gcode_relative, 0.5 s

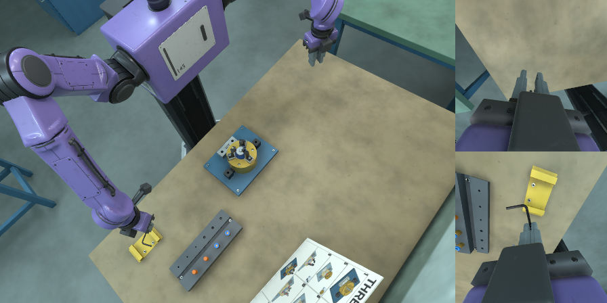R 345 -491 91, 2 -3 -100, -90 -44 0, 3. L 401 309 131, 0 0 -100, -46 -89 0, 20. Base. Camera 715 -342 898, -38 22 -90, 74 66 -15

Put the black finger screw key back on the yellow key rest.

T1 G91 G1 X-7.5 Y-35.0 Z-45.7 A1.4 B0.7 C-19.0 S0.2
T2 G91 G1 X-0.2 Y-0.3 Z0.3
